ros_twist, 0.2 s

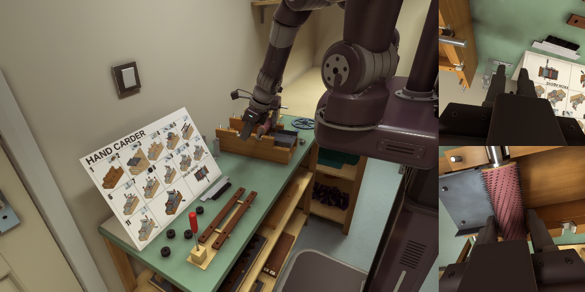R 408 -170 128, 0 1 -100, 100 9 0, 49. L 398 43 170, 38 4 -93, -11 99 0, 22. Base. Camera -5 752 581, 52 -70 -48, -82 -56 -7

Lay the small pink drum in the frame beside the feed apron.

right_twist: {linear: {x: 0.001, y: 0.003, z: -0.009}, angular: {x: 0.00, y: 0.00, z: 0.00}}
right_gripper: {position: 0.043}
left_twist: {linear: {x: 0.000, y: 0.000, z: 0.000}, angular: {x: 0.00, y: 0.00, z: 0.00}}
left_gripper: {position: 0.022}
cmd_vel: {linear: {x: 0.000, y: 0.000}, angular: {z: 0.00}}
